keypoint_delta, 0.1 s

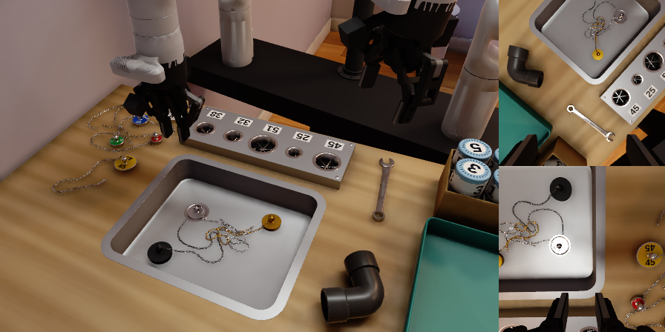R -146 464 606, 1 100 -1, -90 1 43, 28. L 183 332 496, -12 99 0, -30 -3 95, 85. Camera 632, -1 68 73, 100 2 0

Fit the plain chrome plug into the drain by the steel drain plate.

R516531464494500503504500501 L500500500500500500500500500
